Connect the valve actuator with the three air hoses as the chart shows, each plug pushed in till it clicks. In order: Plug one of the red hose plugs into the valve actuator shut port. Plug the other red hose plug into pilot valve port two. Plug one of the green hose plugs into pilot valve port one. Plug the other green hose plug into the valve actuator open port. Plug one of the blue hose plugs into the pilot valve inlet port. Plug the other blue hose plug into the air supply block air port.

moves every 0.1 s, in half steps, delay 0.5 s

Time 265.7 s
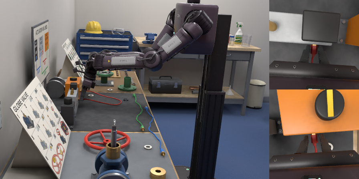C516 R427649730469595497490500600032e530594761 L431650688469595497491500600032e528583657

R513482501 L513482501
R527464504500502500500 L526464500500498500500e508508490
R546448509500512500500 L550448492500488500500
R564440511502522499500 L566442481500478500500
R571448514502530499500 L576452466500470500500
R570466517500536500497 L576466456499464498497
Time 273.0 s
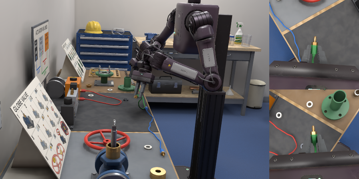C516 R499627753462589526569508572017e544582822 L508627648475589462416500555017e599604645

R486478497503470501500 L485480555499536503500
R476482496503468501500 L485482555499536503500e481506522
R462484493501468502500 L480482553499534503500e476508529
R440486491501472502500 L459484547498532501500
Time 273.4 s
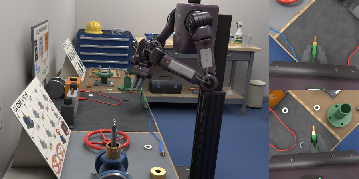C516 R496622752458588523550501586017e545582823 L504622661464588470436500577017e596605646

R420490490500476500500 L438486540500532500500
R409496492499480498500 L417490522502524499500
R409500492501486497500 L404496506502516499500
R408502490501488497500 L402498496501510497500
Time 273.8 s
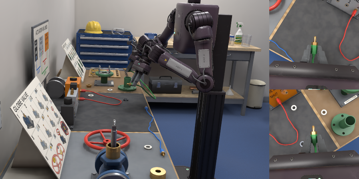C516 R490618751454588514528500596017e550585822 L500618674455587480459500591017e592606650

R408504490501488497500 L404500490502508496500
R411512490501488497500 L405508489502506496500
R415522490500488496500 L407516488501506494500
R425540491500486493500 L411534488500508493500
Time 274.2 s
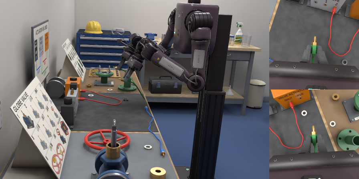C516 R471617749454589506514500599017e553598804 L482617679454588489477500597017e577607659

R437556490501484490500 L423552490502508492500
R454572491501484487500 L444572491502506489500e439468460
R470580493501486487500 L462586493503506486500
R476580496499490491500 L472590494502506489500
